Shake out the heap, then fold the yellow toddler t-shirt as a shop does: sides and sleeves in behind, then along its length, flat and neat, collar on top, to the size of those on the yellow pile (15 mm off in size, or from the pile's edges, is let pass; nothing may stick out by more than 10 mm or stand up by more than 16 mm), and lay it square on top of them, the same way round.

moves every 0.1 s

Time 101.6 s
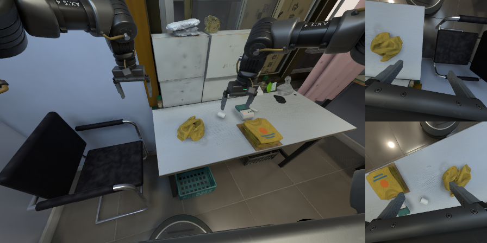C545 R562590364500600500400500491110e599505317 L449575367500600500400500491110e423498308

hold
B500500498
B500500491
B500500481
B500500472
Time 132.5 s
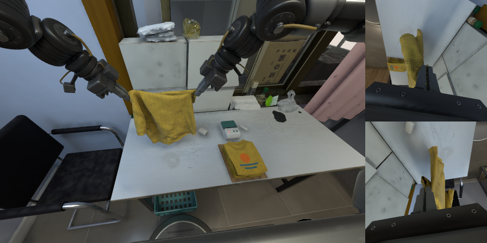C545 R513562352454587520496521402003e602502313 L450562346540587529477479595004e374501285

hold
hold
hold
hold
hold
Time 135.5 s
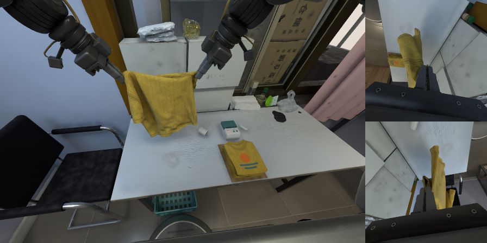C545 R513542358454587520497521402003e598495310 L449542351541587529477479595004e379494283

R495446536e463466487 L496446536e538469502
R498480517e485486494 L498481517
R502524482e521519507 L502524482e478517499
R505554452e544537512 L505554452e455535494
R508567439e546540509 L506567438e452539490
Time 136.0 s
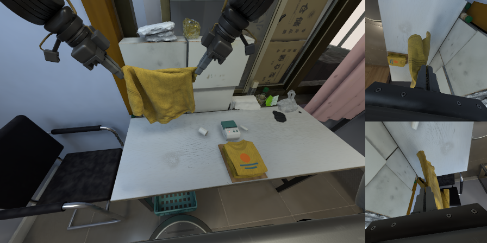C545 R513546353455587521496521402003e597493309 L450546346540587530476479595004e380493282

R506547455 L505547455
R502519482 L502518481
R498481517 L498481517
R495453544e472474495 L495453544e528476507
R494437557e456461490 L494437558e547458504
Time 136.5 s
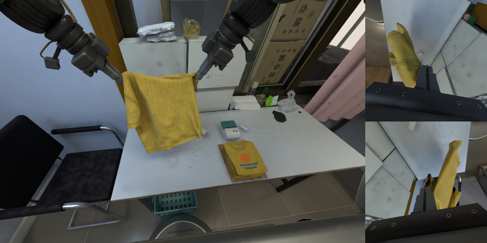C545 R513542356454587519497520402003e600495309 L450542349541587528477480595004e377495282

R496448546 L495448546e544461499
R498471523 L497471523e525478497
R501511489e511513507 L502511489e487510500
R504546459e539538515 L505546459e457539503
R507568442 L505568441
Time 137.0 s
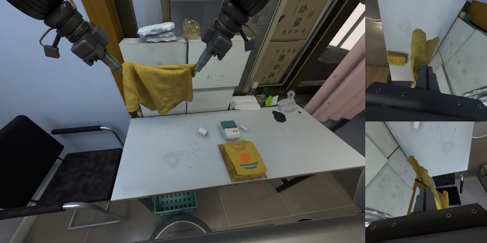C545 R513544355455587521496522402003e596493310 L450544348540587530476479595004e382491283

R506556451 L504555450
R504528472 L502528472
R501506490 L501507491
hold
R500501501 L500501501500500500500
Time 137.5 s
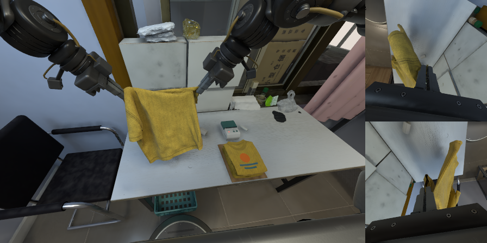C545 R514554345454587520496521402003e604502312 L451555338540587529477479595004e372500282

hold
hold
hold
hold
hold
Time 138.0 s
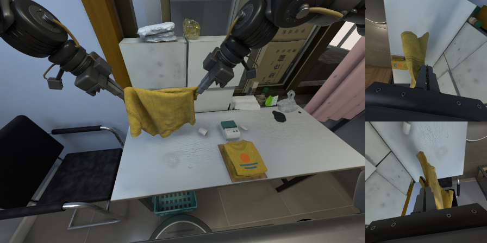C545 R514554345454587520497521402003e604502312 L451555338540587529476479595004e372500281

hold
hold
hold
hold
hold
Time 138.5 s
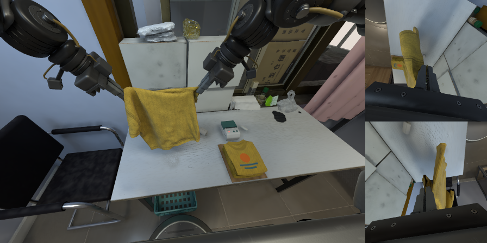C545 R514554345454587520497521402003e604502312 L451555338540587529476479595004e372500281

hold
hold
hold
hold
hold
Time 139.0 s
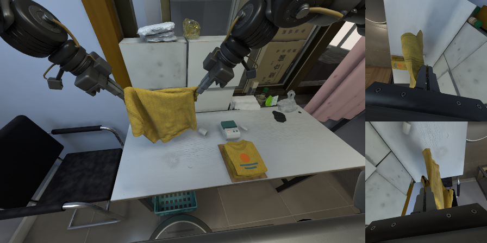C545 R514554345454587520497521402003e604502312 L451555338540587529476479595004e372500281

hold
hold
hold
hold
hold
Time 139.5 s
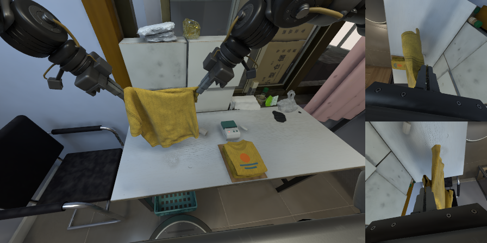C545 R514554345454587520497521402003e604502312 L451555338540587529476479595004e372500281

hold
hold
hold
hold
hold
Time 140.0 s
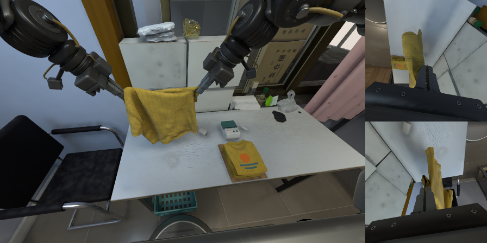C545 R514554345454587520497521402003e604502312 L451555338540587529476479595004e372500281

hold
hold
hold
hold
hold
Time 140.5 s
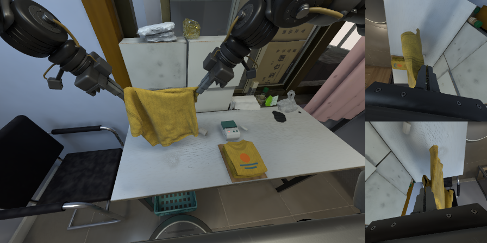C545 R514554345454587520497521402003e604502312 L451555338540587529476479595004e372500281

hold
hold
hold
hold
hold
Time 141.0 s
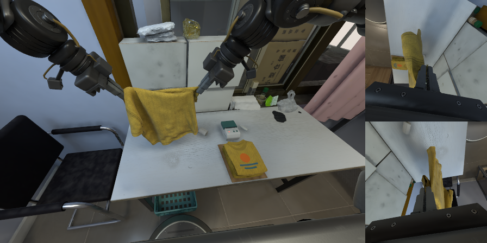C545 R514554345454587520497521402003e604502312 L451555338540587529476479595004e372500281

hold
hold
hold
hold
hold
R500502503500499500500 L507501496499499501500
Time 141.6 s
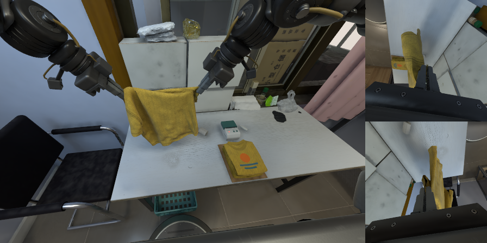C545 R514554345454587520497521402003e604502312 L451555338540587529476479595004e372500281

R500503508500497499500 L514503492498497502500
R501505513500496499500 L523504489497496502500
R501505516500496499500 L528505486496496503500
R500507519500495499500 L533507483495496503500
R500507520500495498500 L536508481495495503500
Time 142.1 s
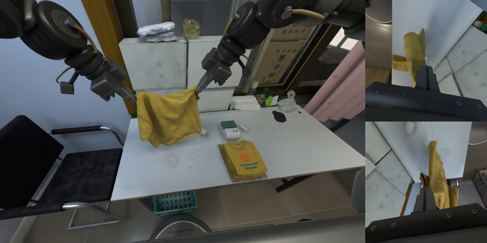C545 R514557351455588517504520402003e602504314 L462557332535590527471483594004e381496287

R500508522500495498500 L539508479495494503500
R500508522500494498500 L541508479495494504500e543482515
R501510522500494498500 L542509478495495504500e547483514
R501510522500494498500 L541510478495495504500e548486513
R500511521500494498500 L539511479495494503500e547491512
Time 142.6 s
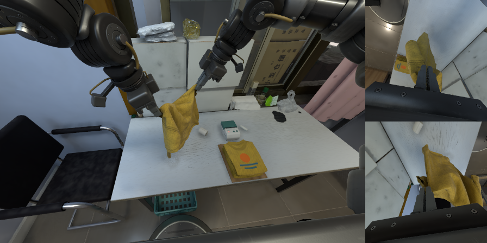C545 R514562362456589511514519403003e595505318 L482562322526594522463489592004e403488295

R499511519500494498500 L536511480495494503500
R499511515500494498500 L532511482495495503500
R500512512500495498500 L528512484496496503500
R499517508500495499500 L523516487496497503500
R497523504500496500500 L517520490497499503500
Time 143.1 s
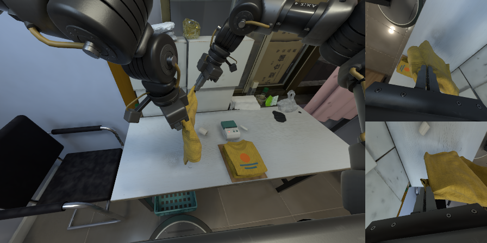C545 R514568370458591507524518405003e589508322 L497568313519597517456493589004e424486299

R494529502500496500500 L514524492497500503500
R493531502500496500500e496514508 L512527493497500503500
R492533501500496500500 L509529493497500503500
R492533500500496500500 L506529494498500502500
R489533500501497501500 L500530496498499502500e511515510
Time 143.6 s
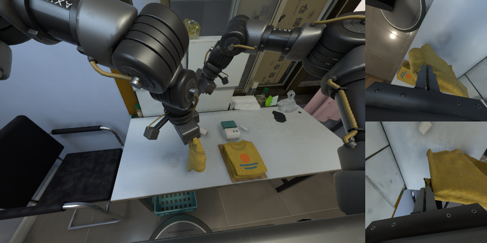C545 R510584370458591503531518407003e587516326 L503582310514598512456495590004e435493305

R486533500502499501500 L493531498
R483533500 L487532499499498501500
R481532500502501501500 L483533499499498501500
R479532500502501501500 L479535499499498502500
R478533499502501501500 L478535499498498502500
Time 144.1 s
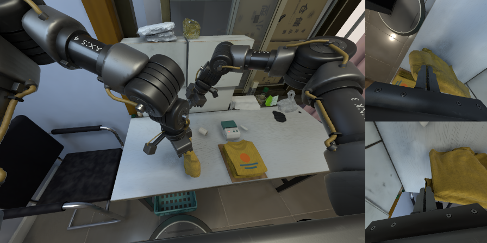C545 R502600370457590506531521407003e583527331 L497598309511599510454496588004e435503311

R477533499502500501500e483518507 L477535499
R477532499502500501500e480519507 L475534499499498501500
R475531499502500501500e481519506 L473534498499498501500
R475531498e478523506 L472534498499498502500
R475530499502501500500e479523505 L473533499
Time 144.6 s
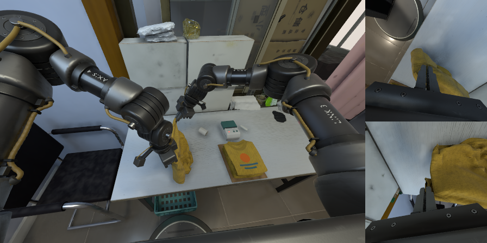C545 R490616370455589508530524408003e573537334 L484616309508599508451497587004e428516317

R475529499502501501500e479522504 L473531499499498501500
R475528499503500501500 L474530499499498501500
R475526499502500501500 L474528499499498502500
R475524500502501501500 L473525500499498502500e482519500
R473521500502502502500 L471522500499497501500
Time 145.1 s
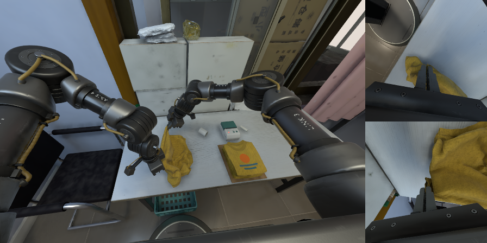C545 R477631370454588511529527408003e562549335 L471631309505600507448497586004e419529320

R471520500502502502500 L470520500498496501500
R468518501502502502500e472514496 L468520501498495501500
R467519502503502502500 L467521501498495501500
R467519502503503503500 L465521501498496501500
R468519502502503503500 L466520502498496501500
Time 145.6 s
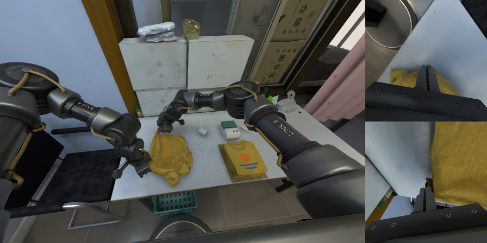C545 R462640370452586516525531408003e548557334 L455641309503600504442499582004e403537318

R468518502502503503500 L467519502499496502500
R470516502503502502500 L469517502499496502500
R472515502503502502500 L470516501499496502500
R474513502502502502500 L472514501498496501500e471518486
R477512501502502502500 L475513501499496501500
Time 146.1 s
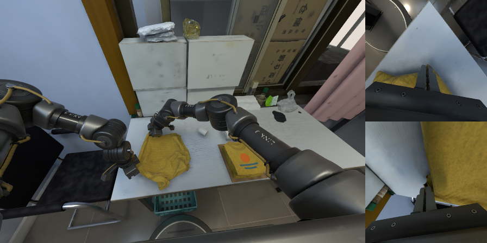C545 R447648372449583521520535408003e533566328 L439650310501600501437499578004e389545312

R481510501502502502500 L480510501499497501500
R486507501502502502500 L486508501499498501500
R493504501 L493504501
L497502500500499500500
hold
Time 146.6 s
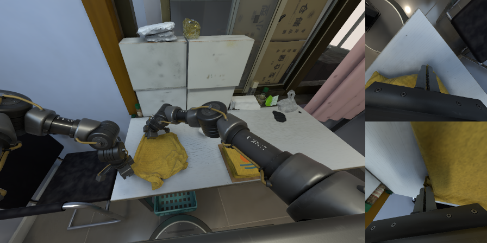C545 R441651372448582524517537409003e526570325 L433653311500600500435500576004e383548309

hold
L501499500
hold
hold
hold
R500499500500500500512 L500500500500500500511
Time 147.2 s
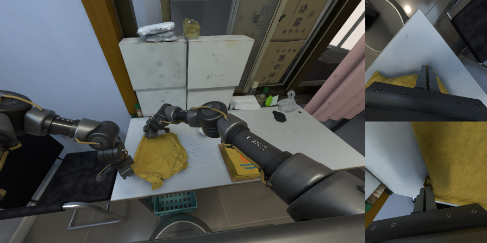C545 R441651372448582524517537409003e527570325 L433653310500600500434500575004e383548309

hold
L500499500
hold
R500500500500500500515 L500499500500500500515
R500499500 L500499500
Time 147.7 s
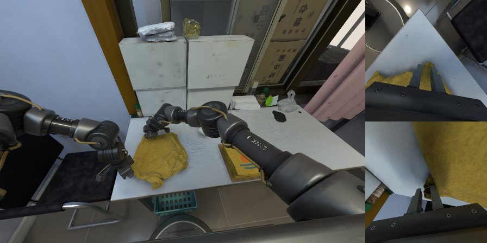C545 R441651372448582524517537409029e526570325 L433653311500600500434500575029e383548309

R501495499500500500505 L500495500500501500505
R505487498499500499500 L499487501500502500500
R510479497499500499503 L498479502500504500503
R514471495498500498500e517474512 L498472503500505500500
R517468494498499498504e521469512 L498469504500506500504
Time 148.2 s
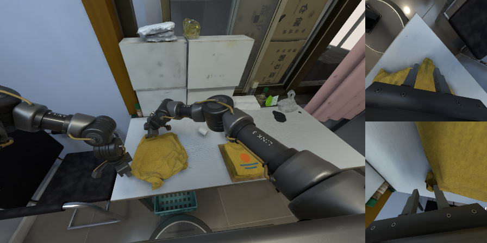C545 R444644371449583523517536408037e532564328 L432645311500600500438500579037e382542307

R519468493498499498500e521472512 L497468505500507500500
R522473493497499497500e523477509 L498472506500508500500
R527478492497498496500e524477508 L499477510501508500500
R533482491497497495500e528480507 L501481514503508500500
R538484490498497495500e532479507 L501483516503509500500
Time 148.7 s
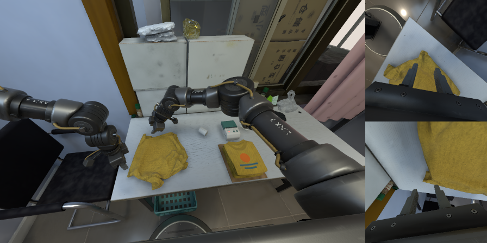C545 R457631367453587518522531407041e544552333 L432632316500600502449498586041e380532305

R542484489498496495500 L502483518503509501500
R546485487497496494500 L502483520504510501500
R548485487497496494500 L503483522504510500500
R549486486497496494500 L503485523504510500500
R548487486497496493503 L503486524504510500503
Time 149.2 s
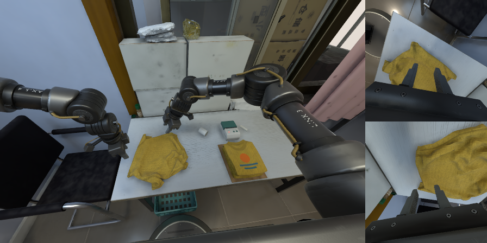C545 R479624361460591512530525408041e563542335 L433625326501600508464493593041e381526304

R546488485496495493500e531480497 L504487524504511500500
R543489485496495494504e527482496 L504487524504511500504
R540491484497496494500e526483495 L504489524504510500500
R535492484497496494500 L505490523504510500500
R529493484497496494500 L505493522504510500500e506494502
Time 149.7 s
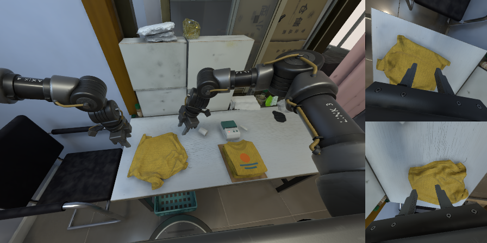C545 R500618353470595505539517409045e577533333 L435618338503599514482487597045e383523304

R521496482497496494500 L508495522503510499500
R511501480498496495500 L514500522502510498500
R505506478498496496500 L522505522501510498500
R502509477497495497500 L529509523501510497500
R502511476497495498500 L534511524501510497500
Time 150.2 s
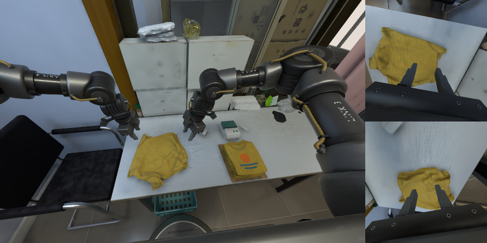C545 R506619343477597499546510412045e579531332 L443619349508598516499484599045e390524309

R502513476498496498500 L537512525501510497500
R502513475498496497500 L540513525500511497500e534512518
R501514474498496497500 L542514524500511497500e536512517
R501514476498496497500 L541513523501510497500e535513515
R501514477498496498500 L539514522501509497500e536516514
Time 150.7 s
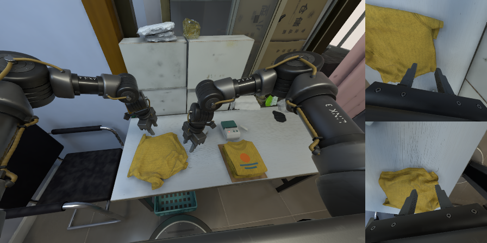C545 R506626331481598494553505415045e576535333 L463626361516598514516484597045e407531318

R501512479498496498500 L537513521501509497500e533515511
R501511481498496498500 L533512518500508497500e532514509
R501510483498497498500 L529509516500507498500
R501508486499497498500 L523508513501506498500
R501505490 L517505509501505498500
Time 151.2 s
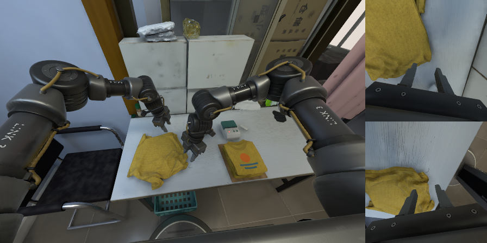C545 R507631322485598490558501419045e573538334 L479631370522597512528482594045e423537322

R500503495 L508503504
hold
hold
hold
hold
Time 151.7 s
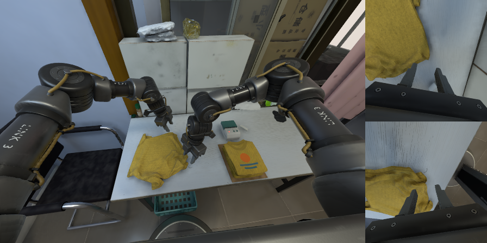C545 R507632321486599490559501419045e573539334 L481632371523597511530482594045e425539322

R500503500500496499497 L502503501499498500500
R500507501501491499496 L504506503497497500500
R499512501501487499500 L506511504496495501500
R499514502502485498500e488503502 L508514506495494501497
R499517502502484498500e484505501 L509517506495493501500
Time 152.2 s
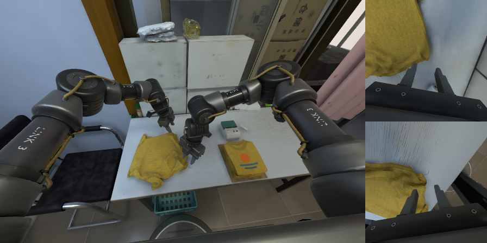C545 R507637321490599490573500431041e569541335 L484637373522597507523488596045e430543323

R499518502503483498496e484505501 L510518507495493500500
R499519501503484498500 L509519506495493500500
R499518502503484498500 L509518506495493500500
R500518501502486499500 L507518505496494501500
R500517501501489499500 L506517503497495501500
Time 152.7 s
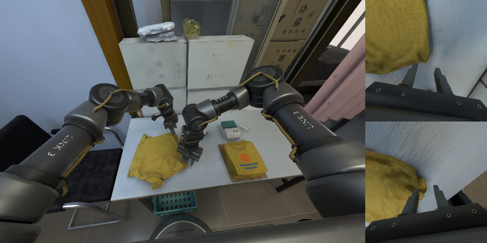C545 R506646322495600492588500453037e562545335 L488646376521598501512496599042e444553323

R500515501501494499500 L504515502498497500500
R500515500501498500497 L501514501
R499514499 L500514500
R500514500500500500500 L499514500
R500513500 L500514500
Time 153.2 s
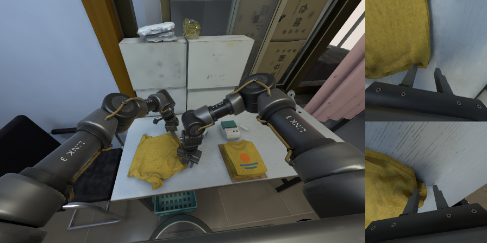C545 R506654322496600492590500456034e560551335 L488653376521598500510498599042e449560322

R500512500 L500512500
R500510500 L500510500
R500508499 L500508500
hold
R500502500
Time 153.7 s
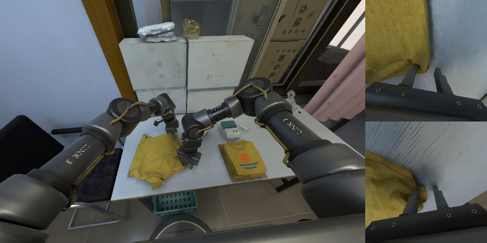C545 R506657322496600492590500456034e560554335 L488657376521598500510498599041e451564321

L500502500
R500502500500500500497 L500502500500500500494
hold
hold
hold
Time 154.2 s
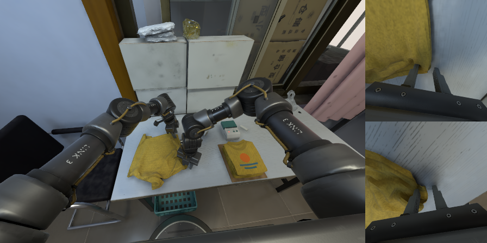C545 R506657323495600493590501456031e560554335 L488657376521598500510498599035e451564321

R501502500499500499496 L500502501500500500495
hold
hold
hold
R501502500500500500496 L500502500501500500496
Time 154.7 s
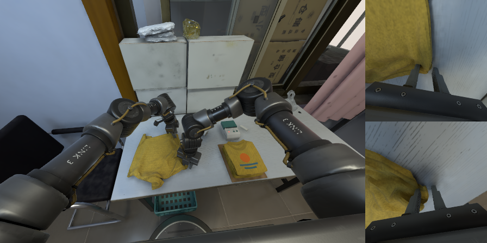C545 R506657323496600493590501456023e560554335 L488657376521598500510498599027e452564321

hold
R500502500499500499496 L500502500500500500496
R500502500499500499500
L500502501500500500497
L500502501500500500490
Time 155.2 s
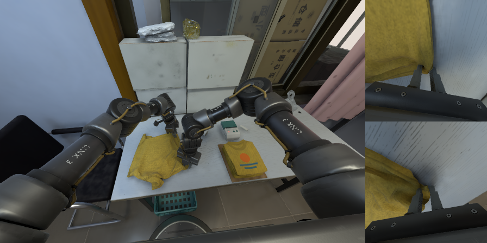C545 R506657323496600493590501456019e559554335 L488657376521598500510498599014e451564321

R501502499499500500496 L500502501500500500497
hold
hold
hold
R501503500500500499496 L500502500501500500496
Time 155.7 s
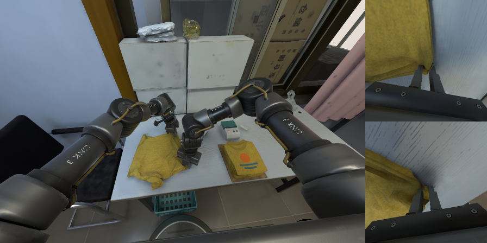C545 R506657323495600492590501456012e560554335 L488657376521598500510498599017e452564321

hold
hold
hold
R501503500499500500497 L500502501500500500496
hold
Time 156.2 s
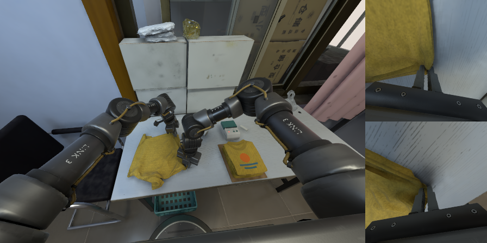C545 R506657323495600493590501456008e560554335 L488657376521598501510497599009e451564321

R501503499499500499497 L500503501500500500497
hold
R501503499499500499504
hold
R501503499499500500495
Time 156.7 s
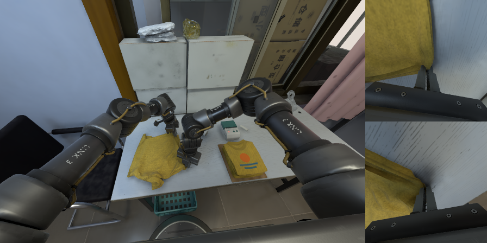C545 R506657323496600493590500456004e559554335 L488657376521598500510497599005e451564321

hold
hold
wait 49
R498495499500500500500 L497495500500498501500
R495486498500500501500 L495487499501497501500
R491476497500500502500 L493476498501495500495
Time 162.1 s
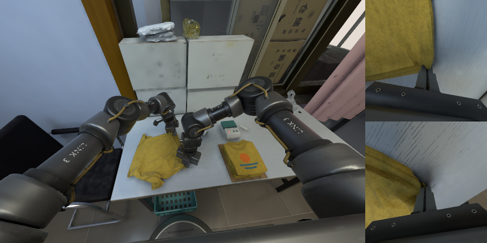C545 R505655322495600493590501456002e559553335 L487655376520598501508497600003e448561321

R489469495501500502500 L492468496501495500500
R487462494501500502500e498470500 L490461496502494500500
R486459495501500503500e496468498 L489459495502494500500
R487457495501500503500e499467497 L488458495501493500500e472465501
R488457495501500503500e502469497 L488458494501493500500
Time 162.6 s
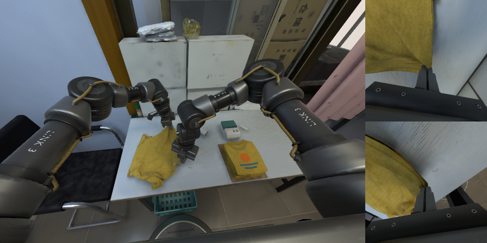C545 R499636320491599495590506456002e559539335 L483636374520598506498494600002e433546323

R490458495501500503500e503470496 L488458494501493501500
R492460496502500504500e505471495 L488460493501493501500
R496463497503499503500e508472495 L487463493501491500500
R500465498504497503500e510473494 L485465492501490499500
R503467499504496502500e510473493 L484466490502489498500
